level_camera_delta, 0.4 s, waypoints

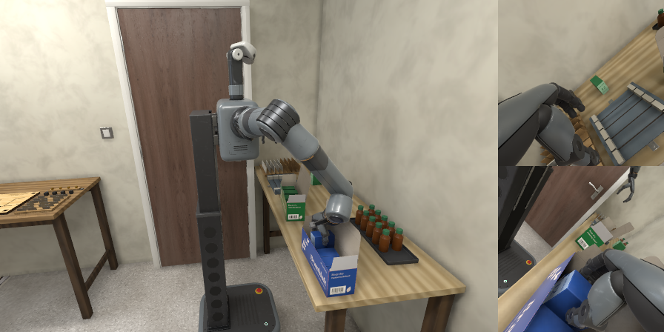R 256 573 835, 11 99 12, -17 -10 98, 41, tips 16 16 124, 26 74 125, 6 73 125, -15 74 121. L 127 391 1670, 0 100 0, -100 0 -4, 66, tips 17 -5 124, 27 -88 125, 6 -88 125, -16 -89 121. Base. Camera 1535, -1 32 95, 100 3 0

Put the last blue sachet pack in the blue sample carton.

R497520522500500500485t501516498i499493499m500494498r500498500 L500500501500500500500t500500500i500500500m500500500r500500500 B500500500
